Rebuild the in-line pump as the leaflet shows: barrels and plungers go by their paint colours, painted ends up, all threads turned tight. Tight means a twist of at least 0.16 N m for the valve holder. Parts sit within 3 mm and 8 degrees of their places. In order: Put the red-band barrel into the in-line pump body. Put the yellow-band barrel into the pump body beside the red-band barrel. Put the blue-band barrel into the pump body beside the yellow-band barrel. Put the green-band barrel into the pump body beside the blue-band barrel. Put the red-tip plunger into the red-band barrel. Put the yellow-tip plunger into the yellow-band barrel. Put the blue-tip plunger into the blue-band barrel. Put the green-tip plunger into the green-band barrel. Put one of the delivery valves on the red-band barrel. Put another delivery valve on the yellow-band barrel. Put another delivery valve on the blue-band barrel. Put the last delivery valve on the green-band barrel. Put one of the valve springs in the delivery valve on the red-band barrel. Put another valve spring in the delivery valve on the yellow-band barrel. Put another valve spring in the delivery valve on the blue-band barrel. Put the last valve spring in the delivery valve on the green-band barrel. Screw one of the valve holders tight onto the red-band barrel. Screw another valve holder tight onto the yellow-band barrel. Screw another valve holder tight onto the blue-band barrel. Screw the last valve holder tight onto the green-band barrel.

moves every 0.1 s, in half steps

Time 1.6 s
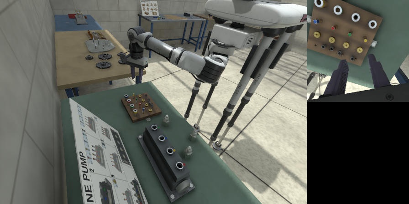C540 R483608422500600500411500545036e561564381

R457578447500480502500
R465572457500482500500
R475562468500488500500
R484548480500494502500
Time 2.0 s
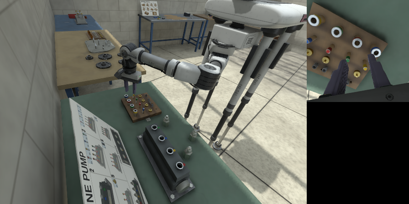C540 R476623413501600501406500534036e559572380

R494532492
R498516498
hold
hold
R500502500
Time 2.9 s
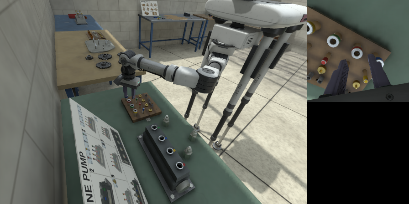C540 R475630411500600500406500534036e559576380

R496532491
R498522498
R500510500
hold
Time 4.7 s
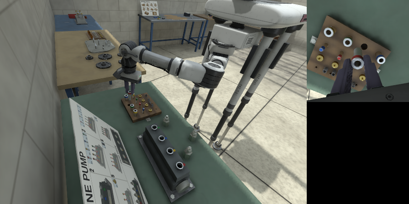C540 R478614404500600499406500533021e562569379

R539428429
R543440422
R546450416
R549458413500500500500
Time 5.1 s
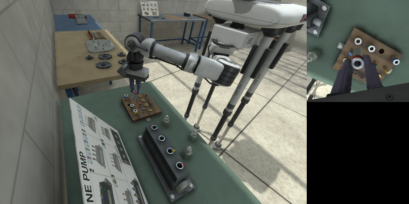C540 R488602387500600500406500533021e573563375

R549464411
R550472409e551478491
R550476407500500500500e554468496
R552478405e552480496
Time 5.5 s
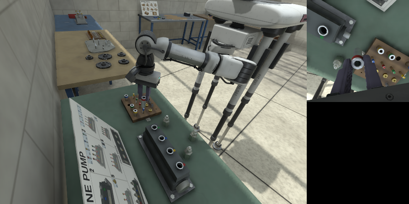C540 R499596367499600500406499533021e585558373

R552484405e540492495
R552488407
R552490405
R552494405500500500500
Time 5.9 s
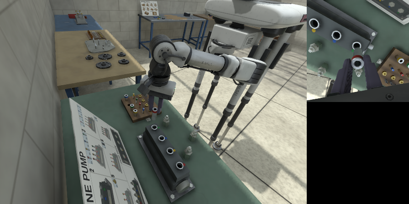C540 R509593349499600500406499533021e593557372

R552498405
R552500405
R552504405
R552510407
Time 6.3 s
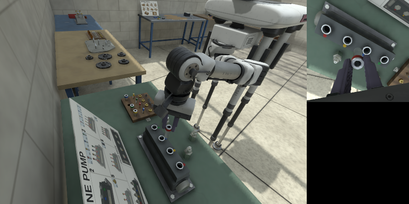C540 R523593326499600500406499533021e596559371

R549514411
R543520422
R533526438
R522528460
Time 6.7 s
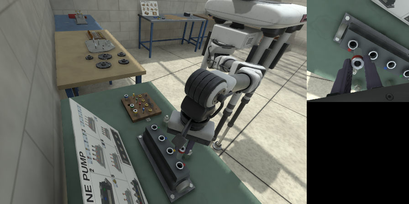C540 R531598310499600500406499533021e594562371

R508524481
R503516495
hold
hold
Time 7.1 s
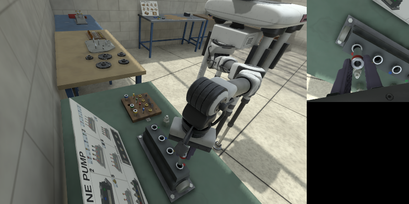C540 R532601309499600500406499533021e595563370

hold
R502510502
R503522503
R505526503
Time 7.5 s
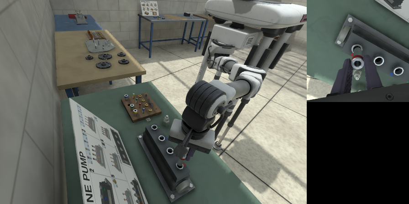C540 R533604309499600500406499533021e596564370

R503526503
R502530500
R500538500
R500542500
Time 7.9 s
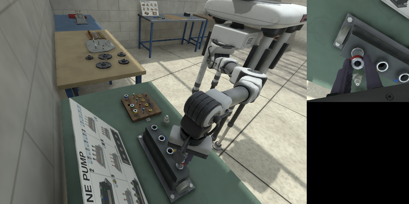C540 R533610309499600500406499533021e598568369

R500540500
R500530500
R500518500
R500508500
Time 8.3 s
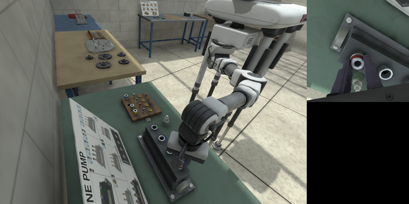C540 R533617309499600500406499533021e599571369

hold
hold
R500502500500500500515
hold
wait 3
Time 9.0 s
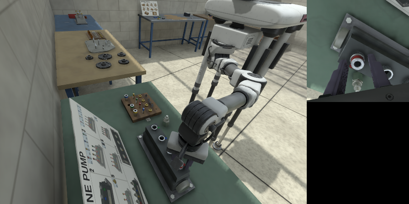C540 R533617309499600500406499533036e600571369

hold
R500494500
R500482502
R493472511
R486468527
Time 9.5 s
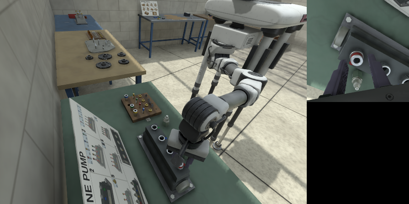C540 R533614310499600500406499533036e599570369

R472472549
R459480571
R450488585
R447494590
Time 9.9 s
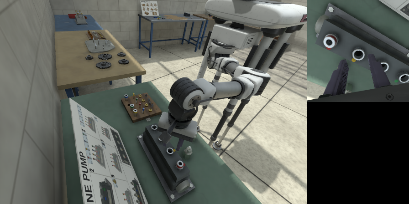C540 R524610324499600499406500533036e601567369

R448500591
R448504591
R447508588
R447512588
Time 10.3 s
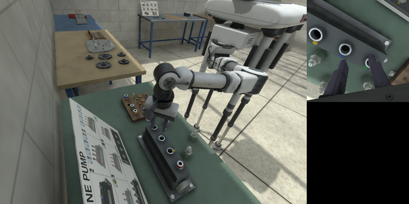C540 R513610344500600499406500533036e598566370

R449514589
R451516589
R449520589
R449524587500500500500
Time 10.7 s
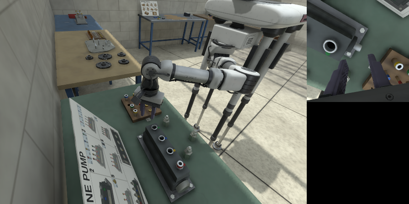C540 R501614363500600500406500533036e590567370

R450528585
R452534583
R455540580
R459548571
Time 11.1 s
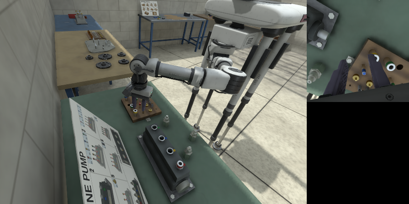C540 R492620379500600499406500533036e579570372

R470554553
R483556529500500500500
R493548511
R499532504
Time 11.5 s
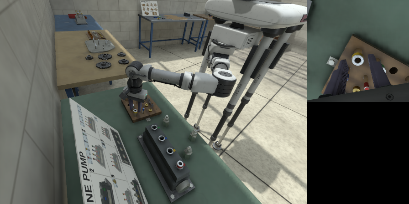C540 R486633389500600499406500533036e574575373

R500516500
R500506500
hold
hold
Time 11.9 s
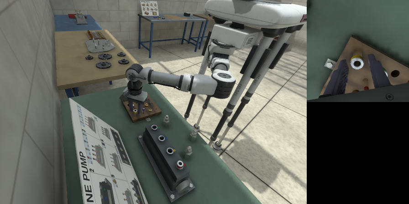C540 R486635389500600499406500533036e574576373

hold
R500500500500500500477
R502500498
hold
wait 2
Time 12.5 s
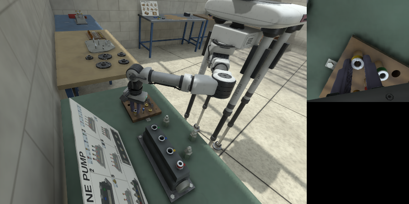C540 R486635389500600499406500533021e574576373

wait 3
R500492500
R500480500
R501456496
R507430487
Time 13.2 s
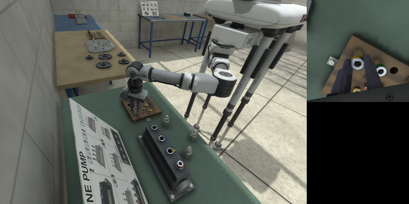C540 R486631389500600499406500533021e574574373

R519418470
R531418446
R541428427
R547440419
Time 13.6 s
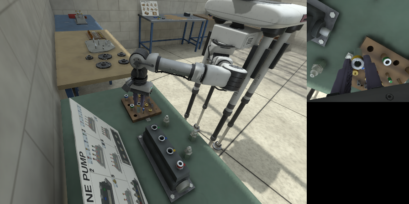C540 R493613378500600500406500533021e582565372

R551450413
R551456411
R553464410
R554468408
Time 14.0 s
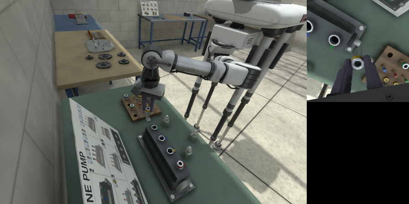C540 R503604361500600500406500533021e592562371

R555474404
R555480404
R556486406
R556494406
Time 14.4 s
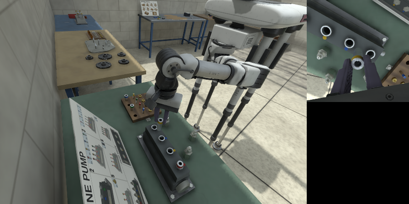C540 R515599341500600500406500533021e598561371

R548504417
R538518433
R524524456
R511524480
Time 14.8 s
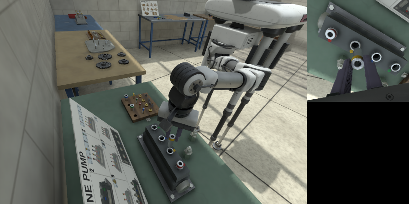C540 R525601324500600500406500533021e600563370

R503518495
hold
hold
hold
hold
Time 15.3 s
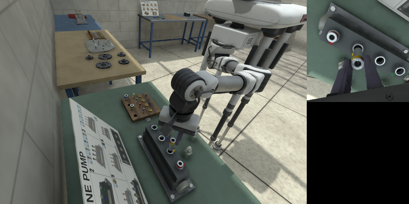C540 R526604323500600499406500533021e600564370

R500510500
R500520500
R500532500
R498538500
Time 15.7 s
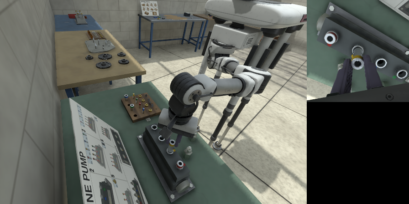C540 R526608323500600499406500533021e601566369

R500544500
R500542500
R500530500
R500518500
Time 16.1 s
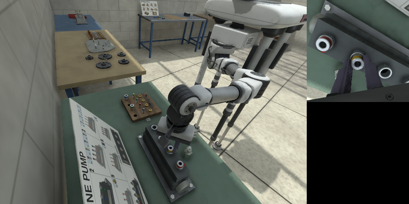C540 R526617323500600499406500533021e602570369

hold
R500502500
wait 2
R500500500500500500515
hold
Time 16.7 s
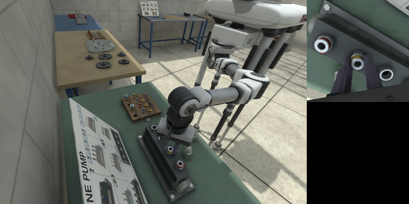C540 R526617323500600499406500533021e602571369

hold
hold
hold
hold
R500494500
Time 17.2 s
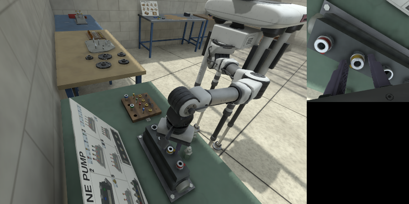C540 R526617323500600499406500533036e602571369

R500482502
R493474513
R482472533
R466476558
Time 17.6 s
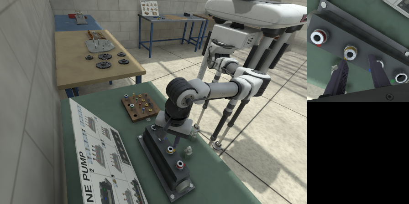C540 R523612328500600499406500533036e602568369

R455484580
R448494593
R445500596
R443504596
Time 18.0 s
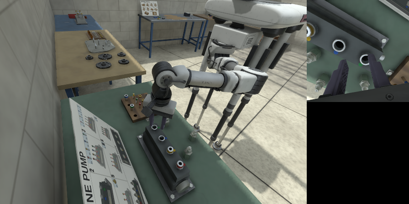C540 R513611345500600499406500533036e598566370

R445506596e463506502
R445508596
R446512594
R448514595
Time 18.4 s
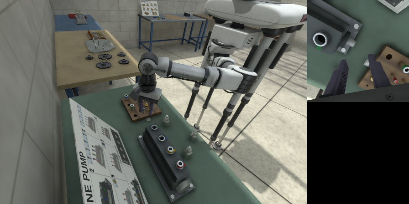C540 R499613368500600499406500533036e589567370

R447516597
R445516596
R446518594
R448520595
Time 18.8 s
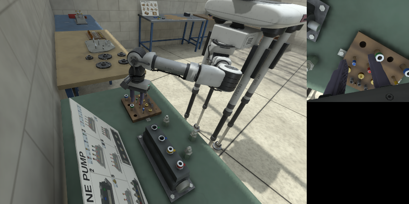C540 R487617389500600499406500533036e576568373

R448522593
R446526592
R446528592
R451532587
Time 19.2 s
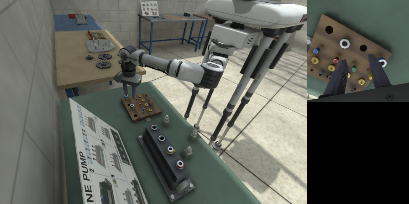C540 R475623409500600499406500533036e561569379

R457536578
R466540560
R479544536
R490540516
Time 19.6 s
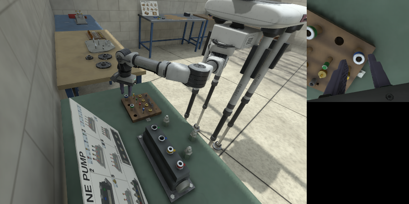C540 R469632420500600499406500533036e551573385

R499530504
R500518502
hold
R500502500
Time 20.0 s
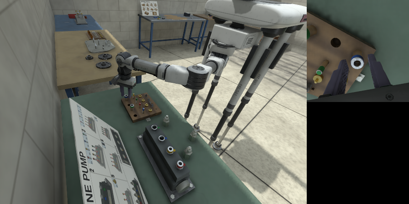C540 R469635421500600500406500533036e551576385

hold
hold
R500500498500502500477
R501500496
hold
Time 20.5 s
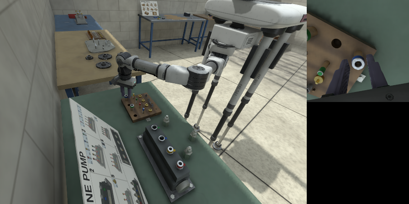C540 R469635420500600500406500534024e551576385

R498498500
R498488500
R500474498
R506458491
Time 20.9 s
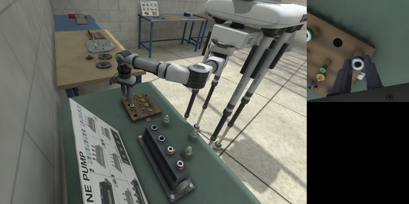C540 R469632420500600500406500534021e551574385

R510448482
R524444456
R537446435
R547452420
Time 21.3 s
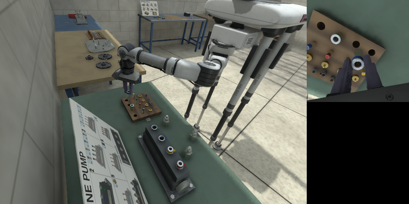C540 R475620409499600500406500534021e558569381

R548456415
R549460413
R549462413
R551466411
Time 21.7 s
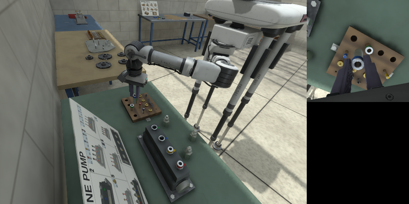C540 R486611390500600500406500534021e572565375

R552468409
R552470409
R552472409
R552474409
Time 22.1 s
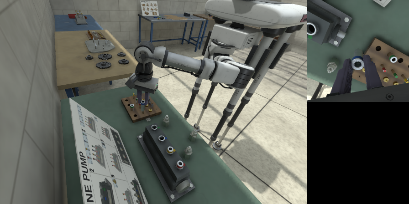C540 R498605371500600500406500534021e585563372

R552476409
R552478409
R552482409
R552488409
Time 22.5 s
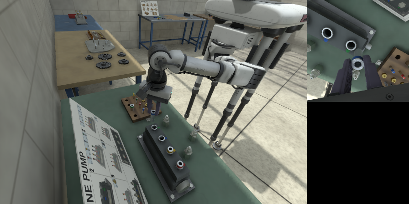C540 R510601351500600500406500534021e594562371

R548494415
R541504429
R531514446
R517518471
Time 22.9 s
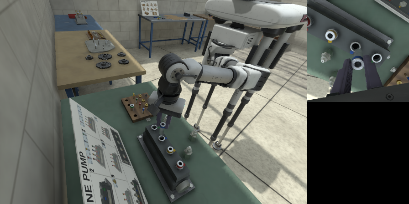C540 R518602337500600499406500534021e599563370

R507518489
R500512498
hold
hold
hold
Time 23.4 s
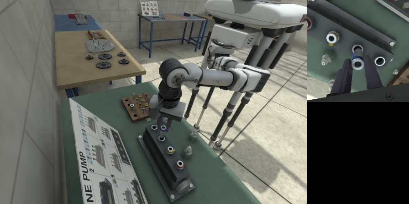C540 R518604336500600499406500534021e599564370

R502508500498498498500
R502520500
R500532500498500500500
R500538500
